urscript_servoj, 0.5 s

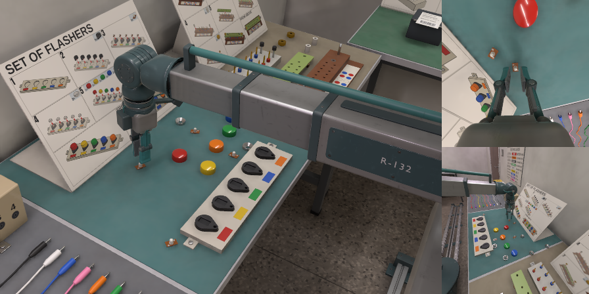R joints 2 85 129 123 0 -85 112, 760 -21 43, 0 0 -100, -91 41 0, 20. Torso joints 623. Camera 213 649 771, 35 -69 -63, -86 -50 6
servoj([0.0309, 1.4848, 0.129, 0.123, 0.0030, -1.4836, 1.9586])
rq_move(202)
set_torso([0.623])

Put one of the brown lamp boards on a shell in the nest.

servoj([0.0302, 1.4660, 0.130, 0.124, 0.0030, -1.4648, 1.9592])
